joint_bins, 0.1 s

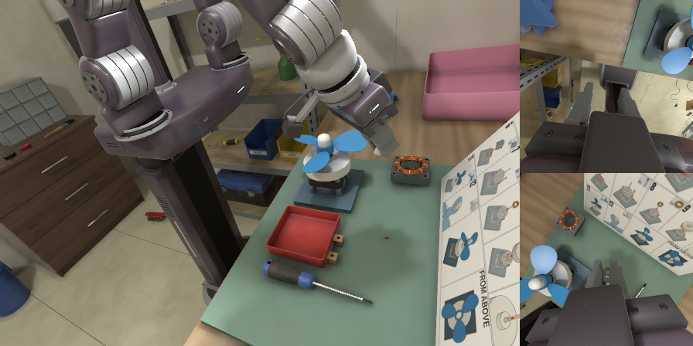R joints 3 21 30 90 48 28 -89, 535 -139 235, 34 33 -88, 70 -72 0, 13. L joints 0 -8 20 131 0 36 0, 298 189 282, 0 0 -100, -1 -100 0, 42. Torso joints 795. Base. Camera 584 -545 497, -49 66 -57, 87 43 -24

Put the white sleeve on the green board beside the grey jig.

128 130 134 125 135 126 118 0 128 128 128 128 128 128 128 115 128 128 128 128
